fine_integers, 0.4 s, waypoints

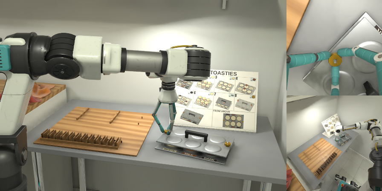R 433 -555 805, 0 0 -100, -26 -97 0, 19, tips 0 -14 198, 16 4 198, -14 10 199. Base. Camera -870 -398 1421, 95 -4 -32, -3 -100 1
43255,-55544,80477,-31112,4086,-16,1861,0,-1402,19763,1557,376,19822,-1367,1023,19869,0,0,0

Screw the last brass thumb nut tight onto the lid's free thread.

43274,-55706,80314,-31015,4935,78,2085,0,784,18961,-2276,292,18302,1390,-1598,18270,4,3,0
